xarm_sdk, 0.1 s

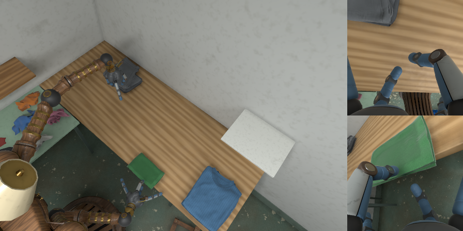R 521 -190 820, 82 33 -47, -44 -18 -88, 44, tips 0 -32 179, 146 0 158, 0 32 179, -145 0 158. L 918 418 1051, 12 -8 -99, 80 -58 14, 28, tips 0 24 179, 146 0 157, 0 -23 178, -146 0 158. Base. Camera 303 -539 2520, 41 28 -87, 65 -76 6
right.set_servo_cartesian([520.5, -189.7, 819.6, -118.2, -0.3, -68.0])
right.set_gripper_position(191)
right.move_thumb(0.0, -31.9, 178.8)
right.move_index(145.6, 0.1, 157.7)
right.move_middle(0.2, 31.7, 178.8)
right.move_ring(-145.5, 0.1, 157.7)
left.set_servo_cartesian([918.3, 418.3, 1051.2, 171.8, -0.2, 54.3])
left.set_gripper_position(120)
left.move_thumb(0.0, 23.7, 178.7)
left.move_index(146.4, 0.0, 157.2)
left.move_middle(-0.1, -23.4, 178.4)
left.move_ring(-145.5, -0.1, 157.9)
base.move(0.0, 0.0, 0.0)

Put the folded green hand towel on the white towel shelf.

right.set_servo_cartesian([524.1, -188.0, 819.2, -118.2, -0.3, -68.0])
right.move_thumb(0.0, -31.9, 178.5)
right.move_index(145.8, 0.1, 157.4)
right.move_middle(0.2, 32.0, 179.0)
right.move_ring(-145.8, 0.1, 157.5)
left.set_servo_cartesian([918.3, 418.5, 1051.2, 171.8, -0.2, 54.3])
left.set_gripper_position(121)
left.move_thumb(0.0, 24.4, 178.4)
left.move_index(146.8, 0.0, 157.4)
left.move_middle(0.0, -23.5, 178.4)
left.move_ring(-145.6, -0.1, 157.8)
base.move(0.1, 0.0, 0.0)
